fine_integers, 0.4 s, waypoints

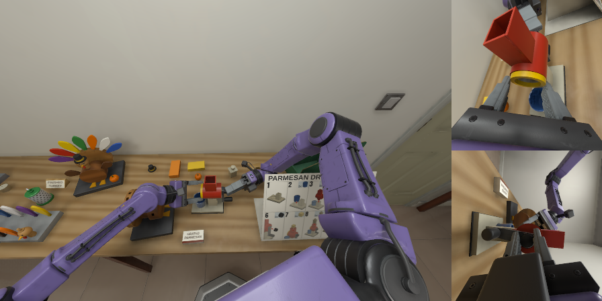R 426 -169 972, -6 99 -11, -23 9 97, 26. L 475 -53 972, 14 -81 -57, -75 29 -60, 59. Base. Camera 125 -30 1548, 65 -27 -71, -38 -92 0
42624,-16865,97233,-3225,22339,20211,2644,47469,-5262,97239,11516,-22942,12902,5872,0,0,0

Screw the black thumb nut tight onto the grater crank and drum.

42636,-16873,97149,-1890,22443,21427,30,47394,-5444,97216,10343,-23527,15546,4906,3,0,3
